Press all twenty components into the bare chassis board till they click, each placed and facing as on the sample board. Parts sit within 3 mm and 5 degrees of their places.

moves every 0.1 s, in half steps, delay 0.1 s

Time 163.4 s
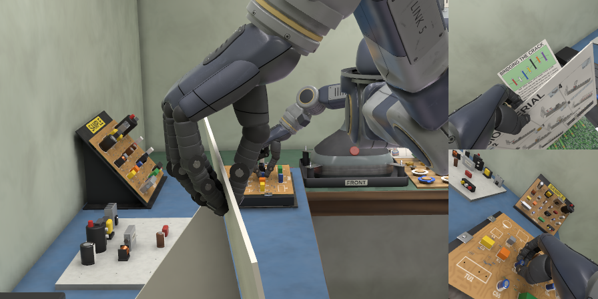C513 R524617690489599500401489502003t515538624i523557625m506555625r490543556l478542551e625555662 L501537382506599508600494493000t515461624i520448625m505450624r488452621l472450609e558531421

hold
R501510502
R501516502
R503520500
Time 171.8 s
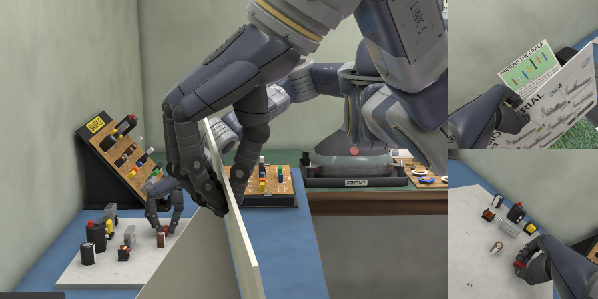C513 R464623603495600500400495505008t515533625i525556627m507557626r490540566l479539560e547550656 L501537382506599508600494493000t515461624i521448625m506450624r487452622l472450609e559531421

Rt503523491i497490495m499491495r500500497
Rt503524490i497489495m499490495r500500497l501500497
Rt503523491r500500497
R501496502r500500497l501501497
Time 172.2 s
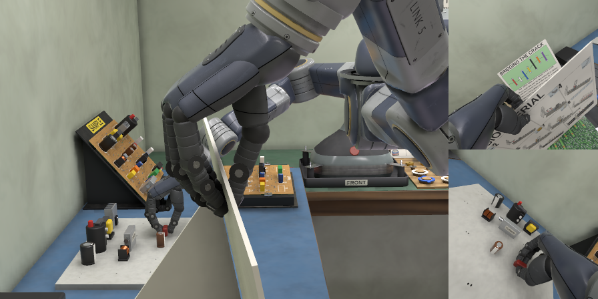C513 R464624604495600500400495505006t515535624i523557625m506557625r490540562l479539557e547550656 L500537382506599508600494493000t515461624i521448625m506450624r487452622l472450609e559531421

R503482505i498488496r500500497e502484503
R506468513r500500497l500500498e509474509
R518458536r500501497l500500498e528466522
R531454561e550462536
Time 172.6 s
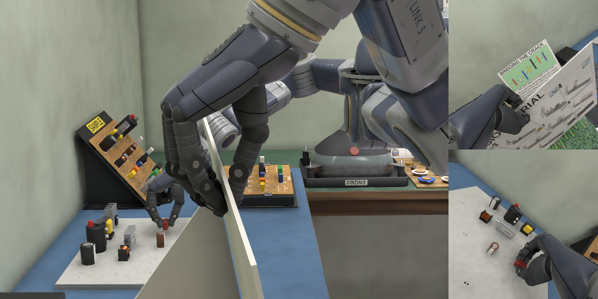C513 R465618607495600501400495505006t515535624i524556626m505557625r490540559l479540554e550545658 L500537382506599508600494493000t515461624i521448625m506450624r487452622l472450609e559531421

R541454589e573458541
R548456606i497488495r499501498l500501498e588452541
R554462614e596454535
R555464618e597460527
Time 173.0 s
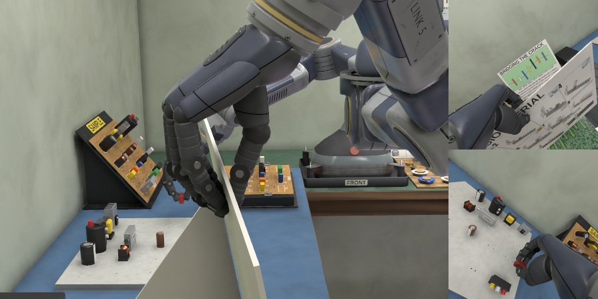C513 R475608629494600501400494505006t514535624i523556626m505557625r490542557l479541552e569535667 L501537382506599508600495493000t515461624i521448625m506450624r487452622l472450609e559531421

R555472618r500502499l500501499e597470519
R555474618e592486513
R556476620e586502507
R554480621e581514504
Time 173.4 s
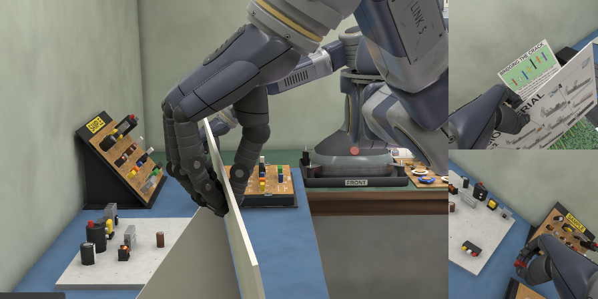C513 R487602655494600500400494506006t514535624i523556626m505557625r490543556l478542551e590531670 L501537382506599508600494493000t515461624i521448625m506450624r487452622l472450609e559531421

R554486621e570534502
R557490622e563542499
R557494622e545540498
R554500621e532542497
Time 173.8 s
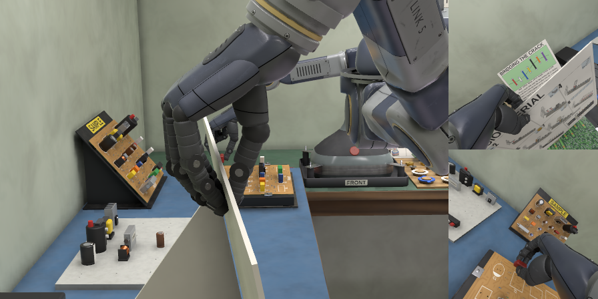C513 R499600682494600500400494506006t514535624i523556626m505557625r490543556l478542551e604539670 L501537382506599508600494493000t515461624i521448625m506450624r487452622l472450609e558531421

R553508617e518544497
R552518611e506538498
R544530596e493534500
R536538578e486536500
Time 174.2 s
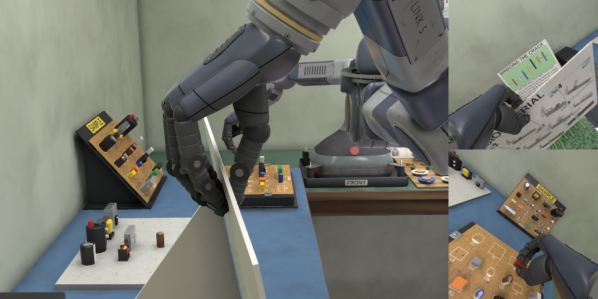C513 R510604706494600500400494506006t514535624i523556626m505557625r490543556l478542551e606548669 L501537382506599508600494493000t515461624i521448625m506450624r487452622l472450609e558531421

R524546551e487534499 Lt502466482i498523487m499510495r501504498
R515550528e487530499
R506540513e492520499 Lt502466481m500507496
R502526503e494512499 Lm502502499
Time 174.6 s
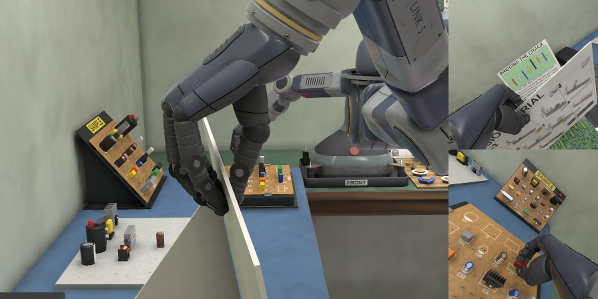C513 R513614713494600500400494505006t514535624i523556626m505557625r490543556l478542551e603555669 L500537382506599508600494493000t515461624i521448625m502451624r487452621l472450609e558531421

R502514499e497508500
Lm502505498
Lm501507497
Lm501508496
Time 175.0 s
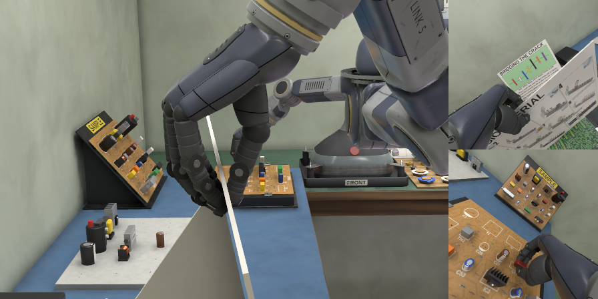C513 R513616713495600500400495505006t514535624i523556626m505557625r490543556l478542551e603556669 L501537382506599508600494493000t515460623i521448625m504449624r487452622l472450609e558531421

R503500500
R502502499499502498500
R502504499498502497500
R502504499498502497500t502522491m500490495
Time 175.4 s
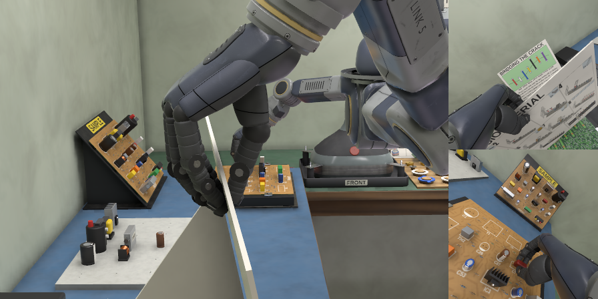C513 R513616713496600500400496506006t514535624i523556626m505557625r490543556l478542551e603556669 L501537382506599508600494493000t515460623i521448625m503450624r487452622l472450609e558531421

R503504500
R503504500
R503506500
R503508500
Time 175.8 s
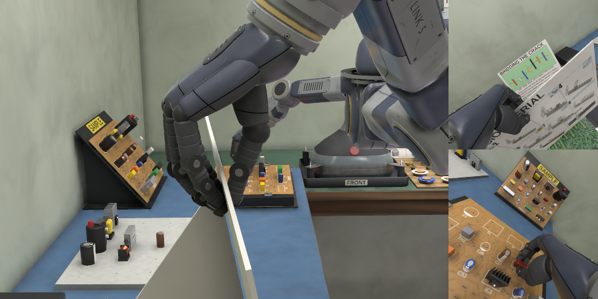C513 R513618713497600499400497507006t514536624i523556626m506557625r490543556l478542551e602556669 L501537382506599508600494493000t515460623i521448625m503450624r487452622l472450609e558531421

R503508500
hold
hold
hold
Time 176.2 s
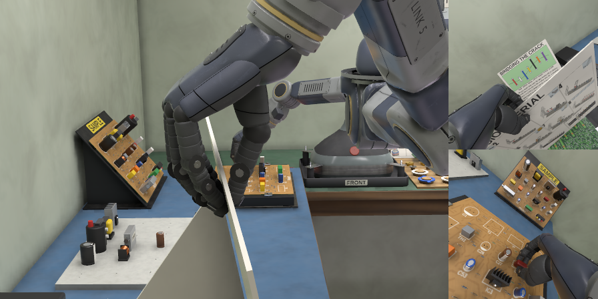C513 R513618713496600499400497507006t514535624i523556626m506557625r490543556l478542551e602556669 L501537382506599508600494493000t515460623i521448625m503450624r487452622l472450609e558531421

R503510500
R503516500
R503520500
R503524500
R504526502
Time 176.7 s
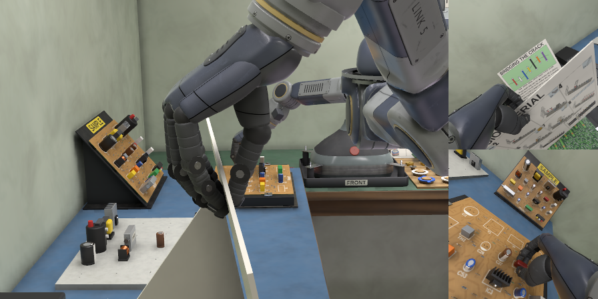C513 R513618713496600500400496507006t514535624i523556625m506557625r490543556l478542551e602557669 L501538382506599509600495493000t515460623i521448625m503450624r487452622l472450609e558531421

R504528502
hold
hold
hold
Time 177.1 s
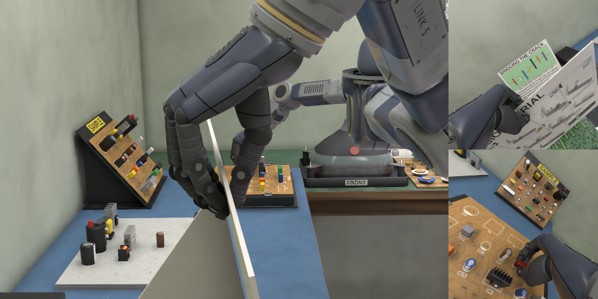C513 R513619713495600500400496507006t514535624i523556625m506557624r490543556l478542551e602558669 L501538381506599509600495493000t515460623i521448625m503450624r487452622l472450609e559531421

R503516500
R503506500
R504500502
R503496500 Lt501467482m501508495
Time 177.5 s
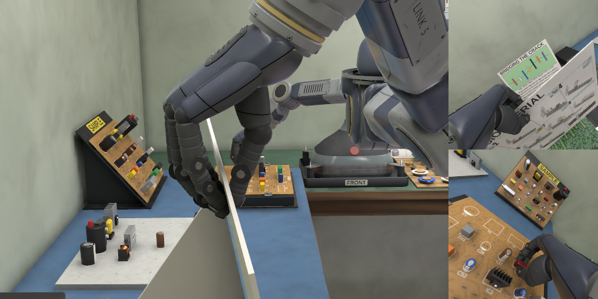C513 R513618713496600499400496507006t514535624i523556625m506557625r490543556l478542551e602557669 L501537382506599508600495493000t515460623i521448625m503450624r487452622l472450609e558531421

R503494500
R503492500
Lm502506497
hold
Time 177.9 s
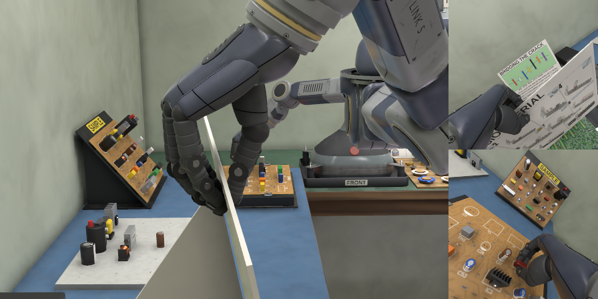C513 R513618713497600499400497507006t514535624i523556625m506557625r490543556l478542551e602557669 L500537382506599508600494493000t515460623i521448625m502450624r487452622l472450609e558531421

hold
R503496500t502512497i499494498m500495498 Lm501508495
R503498500t500499500i500499500m500499500
Rt500499500i500502500m500501500
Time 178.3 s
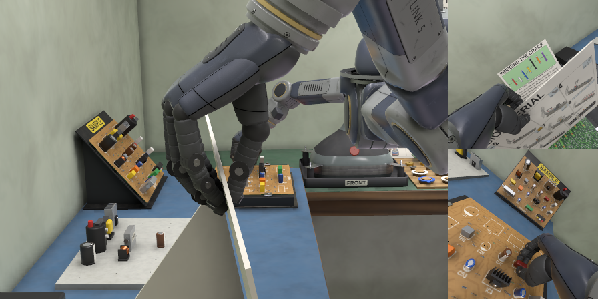C513 R513618713497600499400497507007t514535624i523557626m506557625r490543556l478542551e602557669 L501537382506599508600494493000t515460623i521448625m503450624r487452622l472450609e558531421

R503500500t500498500i500503500m500503500
R503502500t500497499i500504499m500504499
Rt500496500
Rt500498500i500504500m500503500r500498502l500499502
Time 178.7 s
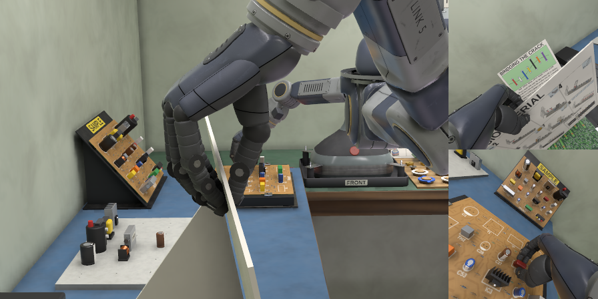C513 R513618713497600499400497507014t514531624i523560625m506561625r490543556l478542551e602557669 L501537382506599508600494493000t515460623i521448625m503450624r487452622l472450609e558531421

Rt501499500r500499504l500499503
Rt501500500r500498507l501498506
Rl500500504
Rr500500504l500500502
